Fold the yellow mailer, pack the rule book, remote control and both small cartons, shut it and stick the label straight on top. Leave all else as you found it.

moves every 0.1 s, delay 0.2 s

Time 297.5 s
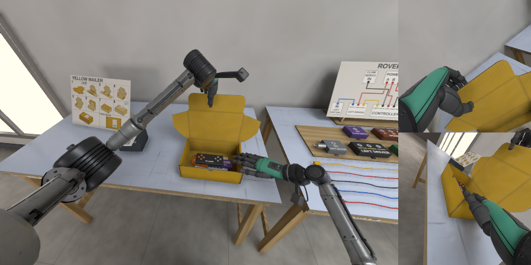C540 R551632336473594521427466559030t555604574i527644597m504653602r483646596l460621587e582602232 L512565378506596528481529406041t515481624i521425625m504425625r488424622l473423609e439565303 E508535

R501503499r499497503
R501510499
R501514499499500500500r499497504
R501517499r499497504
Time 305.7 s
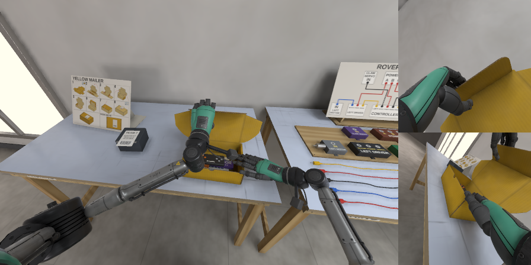C540 R551634337470592524428461557030t555604574i527643597m504653602r482644598l461621588e581603232 L511575369519543588492590458031t515477624i521430625m503430625r487430622l473428609e423590280 E508535

R501498498t499499502r500481517l499502497 L497492452485508505500e475493494
R501483498494501497500 L500507454483516506500
R503471498493501499500t497501501r501481515 L502517456482520507500
R506464495492502503500t499502499 L503521458482520506500
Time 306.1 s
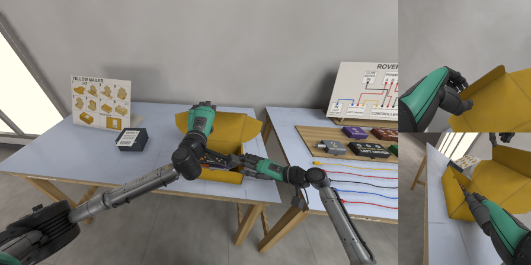C540 R551631336470593523427463558030t555603576i527643597m504653602r482639604l460622586e581603231 L510572353522558579483582445031t515477624i521430625m503430625r487430622l473427609e417589278 E508535

R515464486487506511500t501501499r500503498l500502498 L504529464484516505500
R523470476481510520500r500514489 L505537472486512505500e484492493
R528475470477511524500t501500499r500515487l500502497 L505542477488510504500e489495494
R529476469476511525500t501500499r500511490 L505542478488508504500e492498494
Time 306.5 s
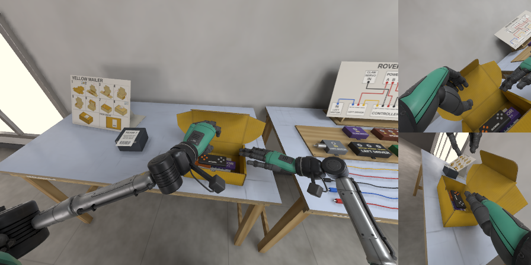C540 R555617331462592511435465567029t555604575i527643597m504653602r483628613l460622587e586601232 L512583336534576556462565434031t515477624i521430625m503430625r487430622l473428609e405583274 E508535

R528476469476511525500r499508492 L505543478488508504500
R527476469477511525500 L505541478488508504500
R527478468476511526500l500502498 L504542478488508504500
R526479470478510524500 L504539479489508504500
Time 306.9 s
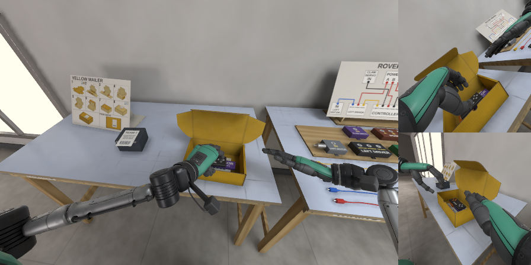C540 R566607318432573492459472587029t556604574i527643597m504653602r482644599l461621587e589600225 L514601326534586538450551430031t515477624i521430625m503430625r487430622l473428609e401582272 E508535

R517487480486506515500l499502497 L503525487493505502500
R506495492494502506500 L501509495
L500501500499500500500
hold
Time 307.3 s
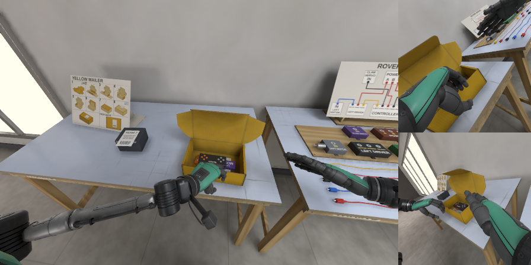C540 R574599308414550486476486596029t556604574i527643597m504653602r482645598l460623586e590599217 L515614319533591524442540429031t515477624i521430625m503430625r487430622l473427609e401583270 E508535

Rl500502498
R500500500
hold
Rl500502498 L499499499
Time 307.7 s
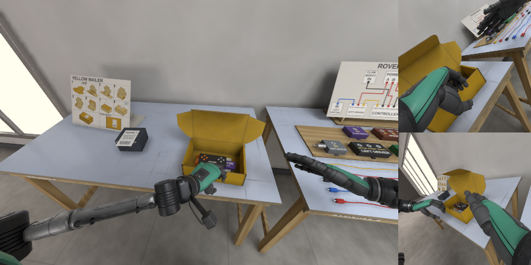C540 R573599307414549486476486596029t556604574i527643597m504653602r482645598l460622586e590599217 L515614319533591523442539429031t515477624i521430625m503430625r487430622l473427609e401583270 E508535

hold
L499499499
hold
hold
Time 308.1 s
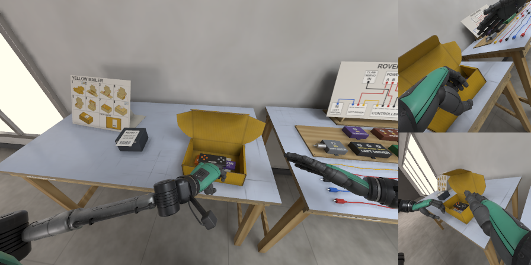C540 R573599308414549485476486596029t556604574i527643597m504653602r482645598l460624585e590599217 L515614319533591524442540429031t515477624i521430625m503430625r487430622l473427609e401583270 E508535

hold
Lt503499500i500497500m501499500
Lt526486498i501481500m500488503r500496501
Lt546467487i503458494m500464503r499480502l497492499
Lt546449470i504441479m500435489r497450494l493476495
Lt521441458i504453477m501439479r496438479l490460484
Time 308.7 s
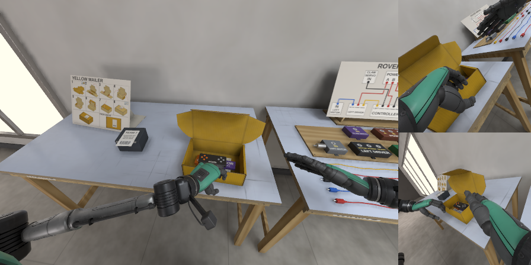C540 R573599308414549485476486596029t556604574i527643597m504653602r482645598l460624585e590599217 L515614319533591523442540429035t533469624i522417626m504422628r487427622l472427609e401583270 E508535

Lt493450461i502473481r497455479l491462479
Lt485471478i501488489r498477483l495477483
Lt493491493m500492492l498491491
Lt495498500i500498497m500493494r500497496l499497496
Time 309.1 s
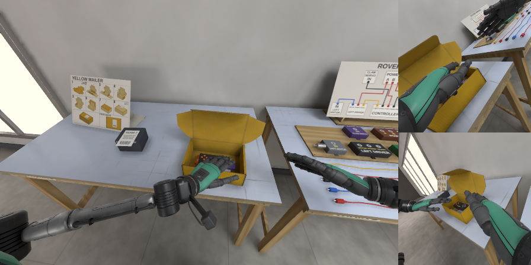C540 R573599308414549485476486596029t556604574i527643597m504653602r482645598l460624585e590599217 L515614319533591523442540429029t563402577i526361602m504355610r483360604l461383591e401583270 E508535

R501496507496502505500 L503504500i500498497m500495495r500497496l500498498
R502488521488506515500 L508512501t497499500
R503481533482509523500 L513519502i501498497
R503479537480509526500 L515522503e515511501
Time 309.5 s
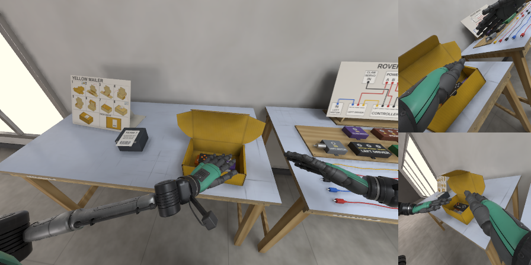C540 R574597310412544485478489597029t556604574i527643597m504653602r482645598l460624585e590599218 L516615319533591524442540429029t556397575i526358599m504347603r483358601l460377585e401583270 E508535

R502482539483508522500 L513521503
R498489543489505513500 L508519506
R494495547495503506500 L504518507
R493498548 L502518509
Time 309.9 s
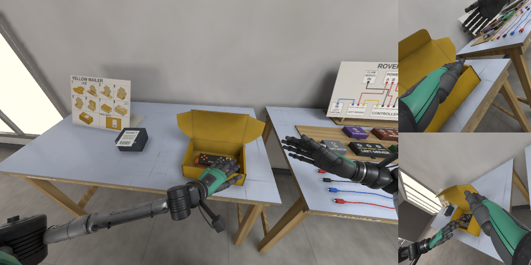C540 R574589325401510489490510599029t556604574i527643597m504653602r482645598l460624585e590599230 L521624320533591523442539429028t555396575i527359600m504347602r483358601l460377585e407588270 E508535

R495500543 L501519507
R499500532 L501520504
R501500519 L500517500
hold
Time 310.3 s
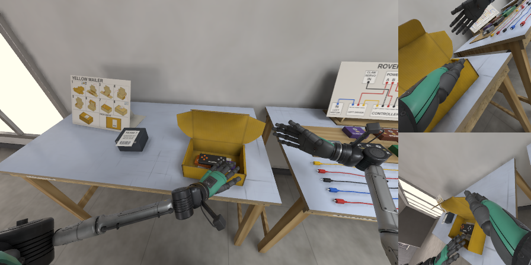C540 R572588344401506489490512599029t556604574i527643597m504653602r482645598l460624585e589594247 L522632323533591523442539429028t555396575i527359600m504347602r483358601l460377585e410590269 E508535

R501500502 L499506498i500499499r500498497
Lr499498497
hold
R500500500 L499506499i500501500r499498497
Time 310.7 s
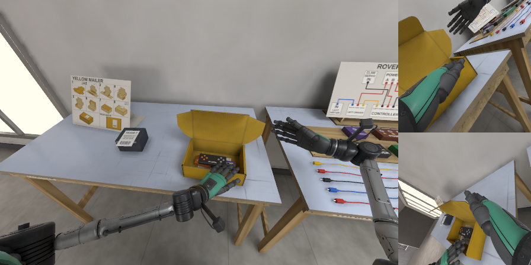C540 R573588348401507490491512599029t556604574i527643597m504653602r482645598l460624585e589592252 L523634324534591525442541429030t555396575i527355595m504347602r483356600l460377585e411592268 E508535

L499511499
L499515499i500502501r500498497
L499517498498500501500i500503502r500499497
L498517498i501503503r500499497
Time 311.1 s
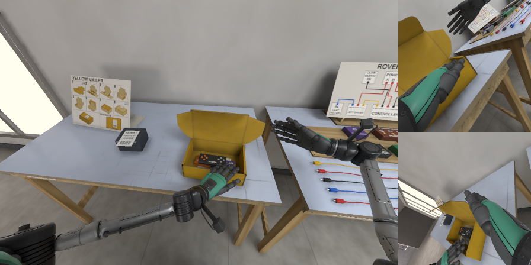C540 R573588348401507490491512599029t556604574i527643597m504653602r482645598l460624585e589592252 L523635324535590526443542430031t555396575i526354594m504347602r482355597l460377585e411592268 E508535

Li501504503r500500498
Li501503502r499500498l500501501
Li501503502r499500497
Li501502501r499499497
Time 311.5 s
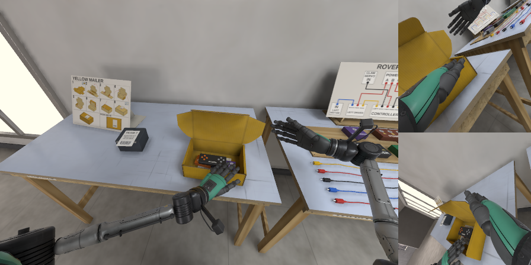C540 R573588348401507490491512599029t556604574i527643597m504653602r482645598l460624585e589592252 L523635324536589527443544431031t555396575i527353593m504347602r483353595l460376584e411593267 E508535

R491500503 L499514498r499499497l500502503
R473500506 L500512498i499506505m499501502r499503502l502502503
R461501500500501500500 L500512498m499501502r500505504l503502503
R463500483500504500500 L500513498i498505506m498503504r500503503l503502502
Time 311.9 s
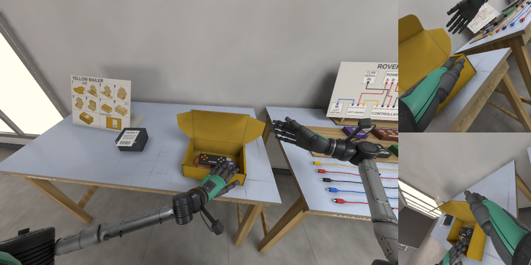C540 R570588348401507490491512599029t556604574i527643597m504653602r482645598l460624585e589592252 L523637324535590527443543430033t555396575i529353590m505344598r482351591l458376584e411593266 E508535

R466500470500507500500 Li498504506l504502502
R463500469500508500500 L500514497m498505506r500499501
R457500478500508501500r501498502 Li498505508m498507509l504502503
R451500490500509501500r501497504e470514472 Li498506508m498507509r500501503l504502503
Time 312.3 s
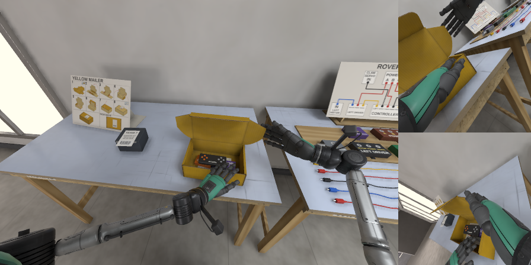C540 R554588341400508498499512599029t556604574i527643597m504653602r482647594l460624585e582600241 L523637325536589527443544430033t555396575i528354591m505343597r482354594l459378586e411593266 E508535

R450500503500510501500r501496504e475510481 L499515498i498507509m498505507r500503504l505502502
R451500515500512501500m500499502r501496504e485505491 Li498508510m498507508r500503504l504500501
R462501518500511500500m501499502r500500501e494502498 Li498508510m498507508r500504504l504500501
R479501511m501497504r500502499e498500502 Lr500504505l503500501
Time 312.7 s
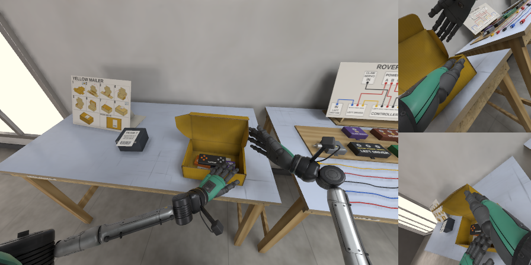C540 R536587338401507514515512598031t556604574i527644596m503656598r482644598l460624585e572606227 L523636325537589528444545431033t555396575i527354593m505343598r482354595l460380588e411594266 E508535

R500501500500498500500m501496506r500501499e506499500 Li498508509m498507507r500502503l503499499
R521500488500493501500m500495507 Li498507508m498506507
R537501481500490501500m500495506 Li498507508m498506506l503498498
R545501482500488500500r500499500 Li498509510m498505506
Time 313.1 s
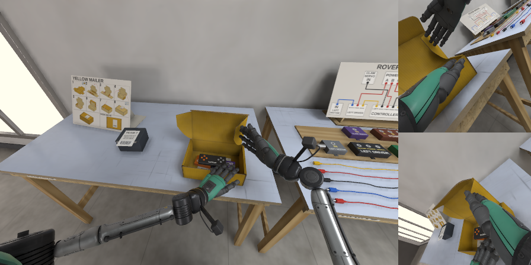C540 R530587340402507520521512597031t556604574i527644597m504656599r483644599l460624585e571606226 L523636325537589528443545431030t555396575i527354593m505348603r482354596l460378586e412593266 E508535

R548501486499487500500m501497504r500503496 Li498509511m498505506
R550501491499487500500m500499500
R543501495500489500500m500501498 Li498508510m498505506r499503504
R525500499 Li497510511
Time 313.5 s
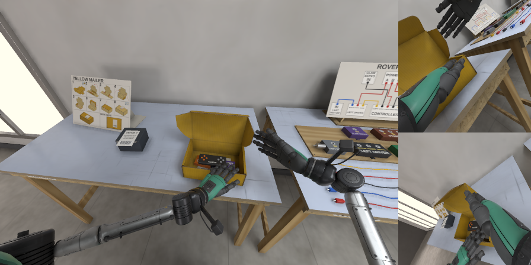C540 R548587332400507504505512599029t556604574i527644597m505652605r483641602l460624585e582603224 L523636325537589528444545431031t555396575i527354594m504347602r482355596l461377585e411594266 E508535

Rm500502498r500499500 Li497509511m498505505l502500501
Rr499503496 L499517497i498510511
Li498512512r500503503
L499517498i497513513r501503503l503502503
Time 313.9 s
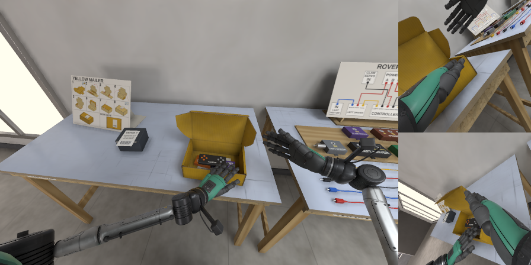C540 R557587331400507497498512599029t556604574i527644597m505653602r483640603l460624585e587601228 L523636325537588528444546431031t555396575i527353593m504348604r482355597l460376584e411594266 E508535

Ll503503503
Rr500503496 Li498511511m499501502r500502502l503503504
R502502502 Li498511512m499501501r500502502l503501501
R502502503r500499500 Li498512512m499501501l502500499
Rr500503496 Li497511511r500501502
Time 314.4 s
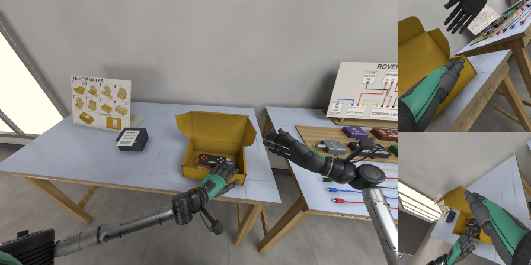C540 R556587331400507497498512599030t556604574i527644597m505653602r482642601l460624585e587601228 L523636325537589528443545431029t555396575i527357596m504347603r483357599l460378586e411593266 E508535

Li497512512m500501501l502499499
Li498512512m500501501r500501502l502501501
R501501501 L499516498m500500501r500501502l501501501
R499501490 L498503494i498512512
R496501477 L496487490m500501501r500501502l500500501
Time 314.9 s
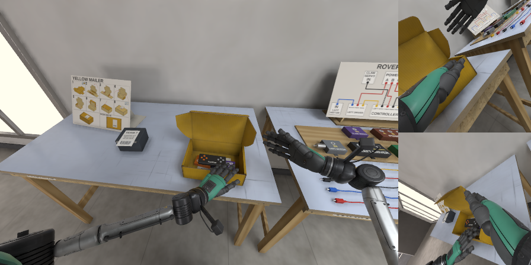C540 R557588331400507497498512599030t556604574i527644597m505653602r483642602l460624585e587601228 L523636325537589528443545431029t555396575i526356596m504348604r482355597l461378585e411593266 E508535

R496504471503498496500 L481479492492503500500i499510510m500504504r500502503l499499500
R497507473508495490500 L463475496490506496500i500508507m501501500r500499498l498499499
R497510476510494487500 L450475500489508493500i501496496m501496495r500498497e448445508
R496512478510494486500 L449477501489509492500i502489490r500499499e451437506
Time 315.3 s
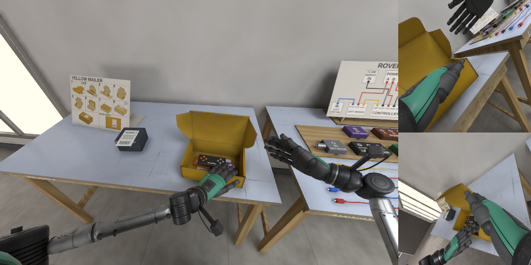C540 R555588323401509497498510599030t556604574i527644597m505653602r483642601l460624585e586601219 L519631321536590522442541429023t555396575i524367607m504351607r482356599l462378586e406590266 E508535

R497510482508494489500 L458481502491507493500i502489489
R499506487505496492500 L471486501494505495500r500501501
R500505491504497494500 L480490500495504496500r500499499
R500504492504497495500 L482491500495504497500i500499499
